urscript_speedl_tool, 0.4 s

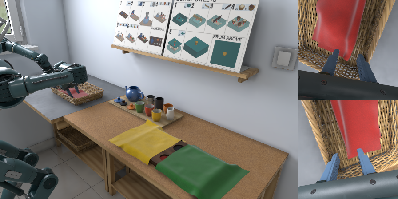R -476 569 1392, 17 93 31, 65 -35 67, 41. L -634 569 1543, 31 93 19, -64 35 -69, 41. Base. Camera 631, 0 40 92, 100 -1 0

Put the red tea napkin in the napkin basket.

speedl(in_tool([0.009, 0.032, -0.098, -0.01, 0.01, 0.00]), a=5) # right
rq_move(148) # right
speedl(in_tool([0.008, -0.034, -0.097, 0.00, 0.00, 0.00]), a=5) # left
rq_move(154) # left
set_base([0.000, 0.000, 0.000])
